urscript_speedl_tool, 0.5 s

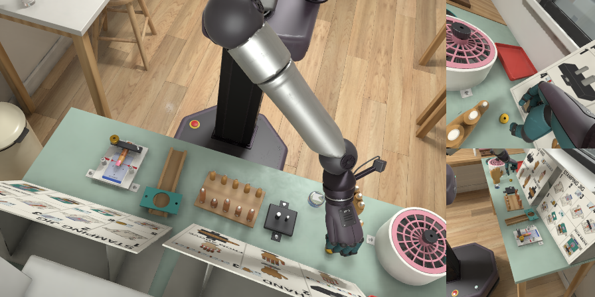R 334 862 301, 1 100 -2, 31 -2 -95, 24, tips 15 20 124, 15 74 125, 6 44 75, -10 40 66, -21 39 59. Base. Camera 942, 6 84 53, 100 -7 0

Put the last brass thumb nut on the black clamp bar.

speedl(in_tool([0.001, 0.001, 0.031, 0.00, 0.00, 0.00]), a=5)
rq_move(191)
set_thumb([0.000, 0.000, 0.000])
set_index([0.000, 0.000, 0.000])
set_middle([0.000, 0.000, 0.000])
set_ring([0.000, 0.000, 0.000])
set_little([0.000, 0.000, 0.000])
set_base([0.000, 0.000, 0.000])
